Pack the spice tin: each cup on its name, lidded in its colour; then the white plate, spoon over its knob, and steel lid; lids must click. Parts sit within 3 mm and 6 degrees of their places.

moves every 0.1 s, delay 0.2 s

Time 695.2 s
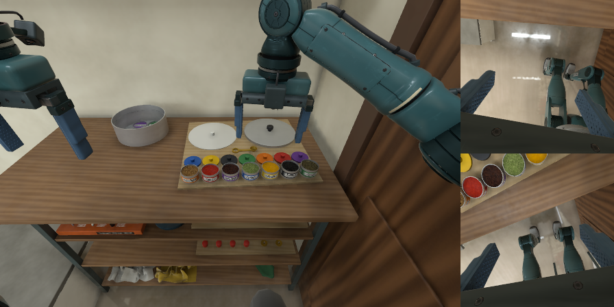C539 R522561339500600500599500484110e577538299 L434548310500600500599500484110e381501257 E509539

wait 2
L498500500500498500500
L495501500500496500500
L491503500501494500500e496504494
L488504501501492500500e495505491
L485505500501489500500e495506490
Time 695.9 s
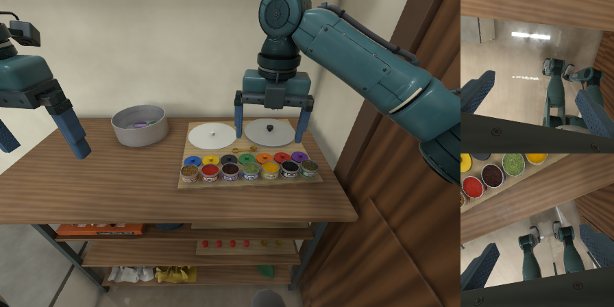C539 R522561339500600500599500484110e577538299 L431548310500600501600500490110e380502256 E509539

L483507500501487500500e493509489
L481509499501485499500e492511488
L480510499501484499500e492513487
L480512498500483499500e492515488
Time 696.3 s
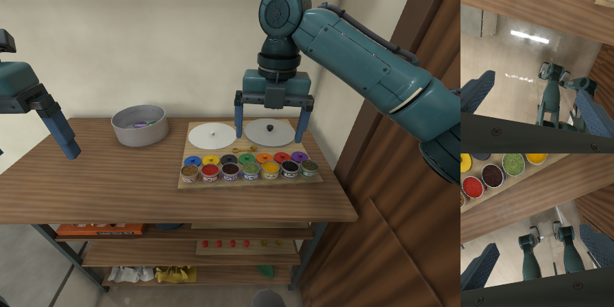C539 R522561339500600500599500484110e577538299 L425551310501600502600499508110e377506251 E509539

L481515498500482499500e491517489
L482517498500481498500e491519490
L483519498500481498500e492521491
L486521498499482498500e493522493
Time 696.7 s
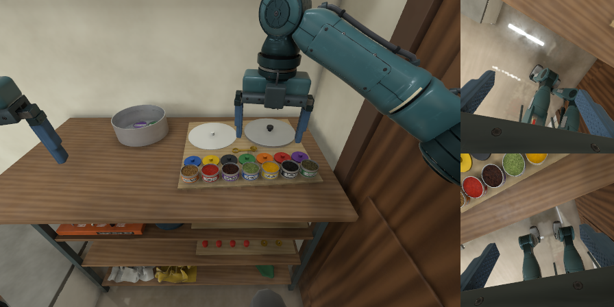C539 R522561339500600500599500484110e577538299 L416558309504600504593495537110e373514246 E509539

L490522499498483498500e493523497
L493523499498484498500e494523499
L496523500498484499500e494524501
L499523501498485499500e495523503
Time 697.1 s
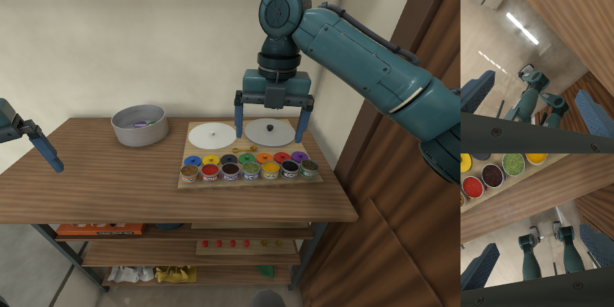C539 R522561339500600500599500484110e577538299 L412566309506600502582494557110e370523244 E509539

L501522502498487499500e497522507
L504521503498489500500e497520508
L506519504498489501500e498517510
L507518504499490501500e499515511
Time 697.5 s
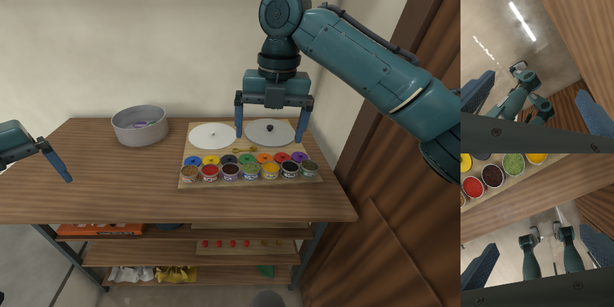C539 R522561339500600500599500484110e577538299 L412576309507600501569494572110e369532246 E509539

L507516504499492502500e499513510
L507513504499493502500e500509511
L507512504499493502500e500507511
L506510504500494502500e500506510
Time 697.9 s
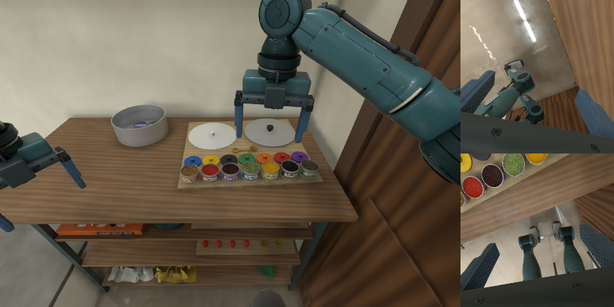C539 R522561339500600500599500484110e577538299 L415583311505600499558498581110e369537251 E509539

L505508503500495503500e500504509
L504506503500496502500e501503508
L504505503500497502500
L503504502501498502500
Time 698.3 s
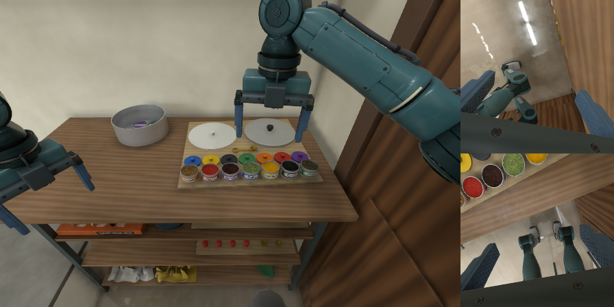C539 R522561339500600500599500484110e577537299 L417586313502600500552500585110e369539255 E509539

hold
L500501500
hold
hold
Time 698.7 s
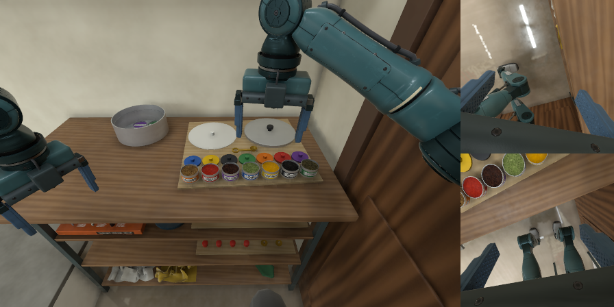C539 R522561339500600500599500484110e577538299 L418587313500600500551500586110e369540256 E509539

hold
B501503498
B504509493
B507517487
B510524482
B513529478
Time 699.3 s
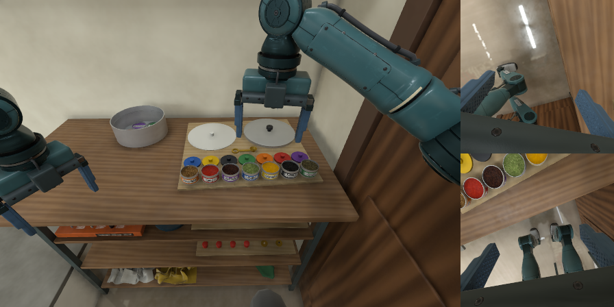C539 R522561339500600500599500484110e577538299 L418587313500600500551500586110e370540255 E509539

B515531475
B515532475
B513530476
L500500500500499500500 B511526480
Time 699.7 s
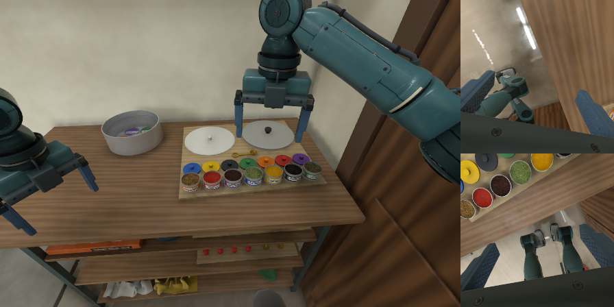C539 R522561339500600500599500484110e578538299 L418587313500600500551500586110e371540254 E509539

B509520484
B506512490
B502505495
L501499499 B499503494
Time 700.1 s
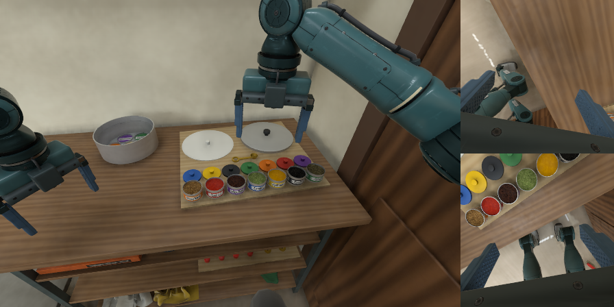C539 R522561339500600500599500484110e577538299 L418587313500600500550500586110e370540256 E509539

B499507485
B499513473
B499518462
B498522452
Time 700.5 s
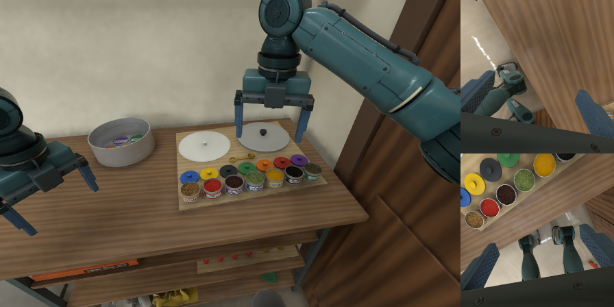C539 R522561339500600500599500484110e577538299 L418587313500600500550500586110e369540257 E509539

B498527444
B499530437
B499533430
B499535425
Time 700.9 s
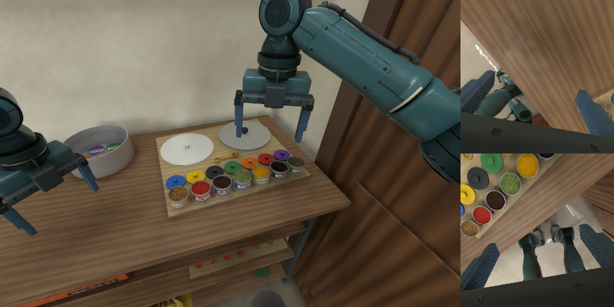C539 R522561339500600501599500484110e577538299 L418587313500600500550500586110e369540257 E509539

B499537421
B499538419
B499538418
B499538420
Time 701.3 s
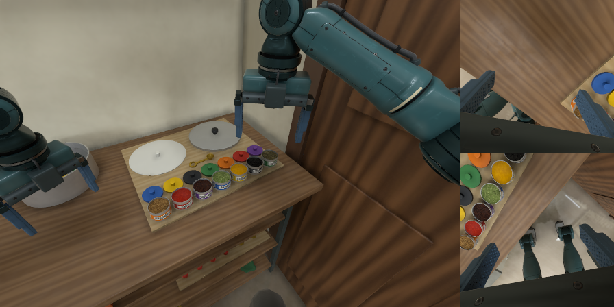C539 R522561339500600500599500484110e577538299 L418587313500600500550500586110e370540257 E509539

B499536423
B498534427
B498532432
B499529439
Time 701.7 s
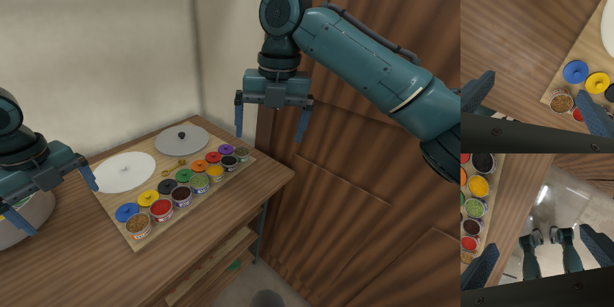C539 R522561339500600500599500484110e576538301 L418587313500600500550500586110e370540253 E509539

B499525447
B499520456
B499516465
B499511476
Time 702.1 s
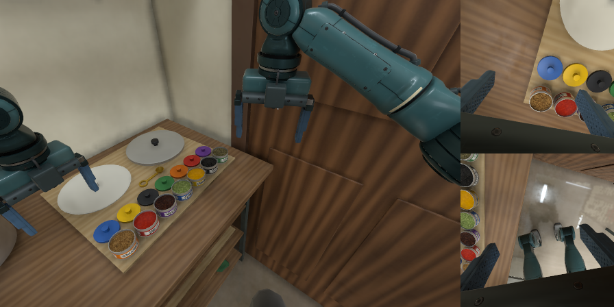C539 R522561339500600500599500484110e577538299 L418587313500600500550500586110e370540257 E509539

B499506488
hold
hold
hold
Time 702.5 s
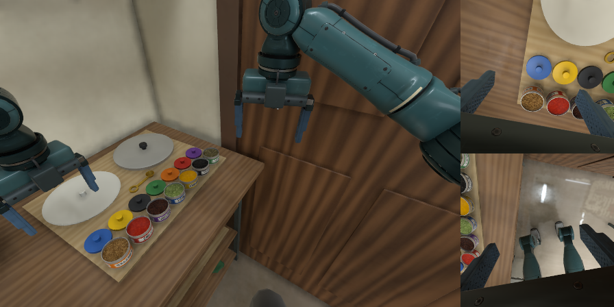C539 R522561339500600500599500484110e577538299 L418587313500600500550500586110e370540257 E509539

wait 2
E508500
E531501
E564502
E597503
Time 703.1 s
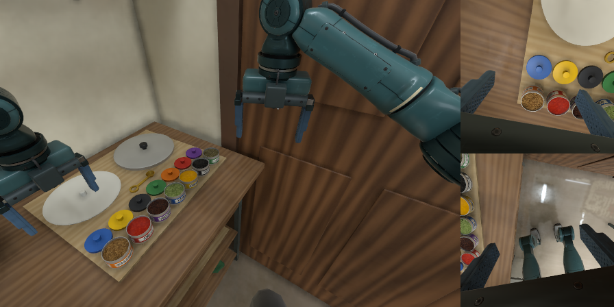C539 R526561338500600500598500480110e579538296 L421587316500600500553500585110e371540261 E511539

E620504
E627505
E618504
E592503
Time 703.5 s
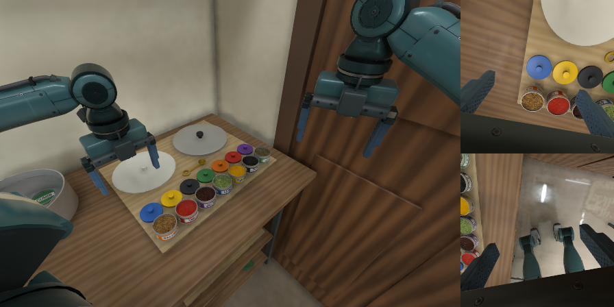C540 R565560321500600500584500445110e599537263 L460587340500600500581500559110e392539307 E533539

E556502
hold
hold
hold
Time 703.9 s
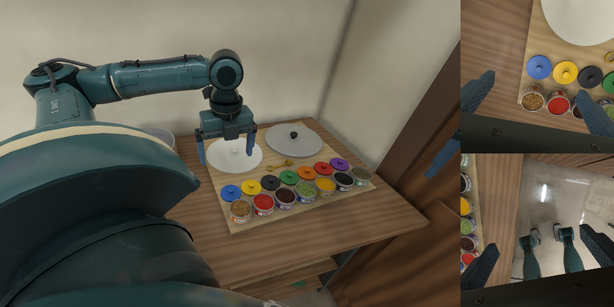C541 R595560292501600500558500418110e605537224 L504586347500600500597500525110e429539342 E554540

hold
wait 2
R500500496 L500502500500500500460
R501500491e505497491 L500505500500500500460
R501500484e509494482 L501508500500500500460
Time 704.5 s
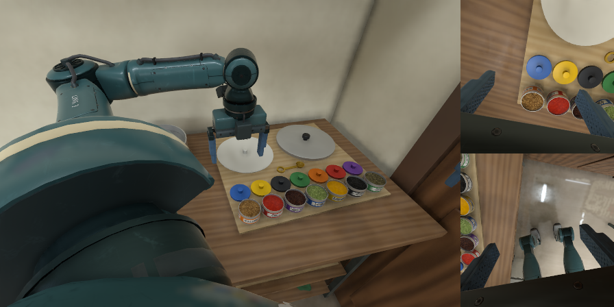C541 R596560289501600500556500417110e605537222 L506587347500600500597500523105e432539343 E555540

R501500479e511491476 L501509500500500500460
R501500472e513489468 L501511500500500500460
R502500466e513485462 L501512500500501500460
R502500461e512485457 L501513500500501500460
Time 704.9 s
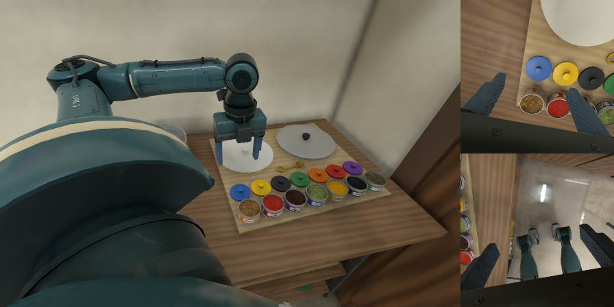C541 R597560281501600500556500417110e610533212 L506590347500600500597500523069e432539343 E555540

R502500458e509483455 L500513500
R502500455e506480449 L500513501
R502500454e503484449 L501512500
R503500453e501494452 L501513500
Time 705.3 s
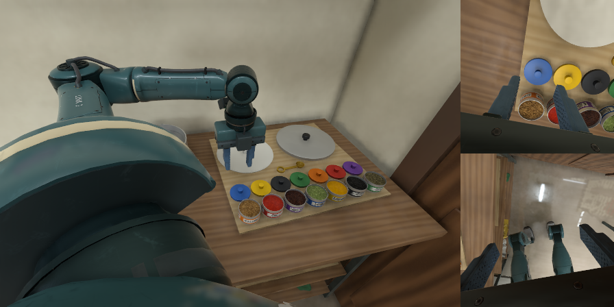C541 R597560266501600501556500417110e614526193 L507595347500600500598500522038e432540343 E555540

R503500453e499502454 L501513500
R502500454 L501513501
R502500456499499500500 L501513501500501500500
R502500460 L501512500
